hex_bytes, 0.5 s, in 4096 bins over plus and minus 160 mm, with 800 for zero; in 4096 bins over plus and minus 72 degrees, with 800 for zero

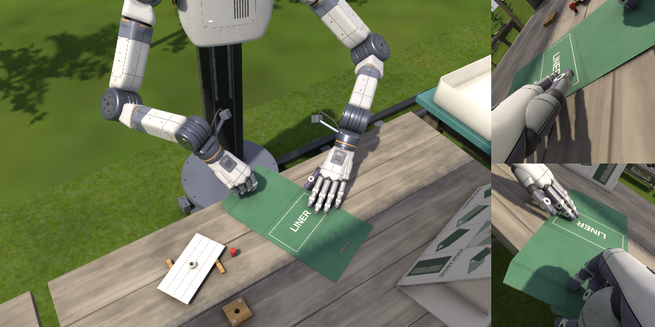R -11 906 749, 18 97 19, 79 -2 -62, 24, tips 15 19 124, 16 72 125, 6 43 73, -10 40 65, -21 39 59. L 223 947 758, -5 99 -11, 47 12 88, 31, tips 55 -104 74, 27 -145 95, 4 -154 101, -18 -144 99, -39 -121 88. Base. Camera 923, -1 74 67, 100 1 0

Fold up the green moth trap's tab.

7F99258057BA8017F1BD77FB76D8237FA86C80F80180080A8027FD80D7FC80181A800800800800800800D4780080080080080080080581380D80A7ED7E6800800800800800800
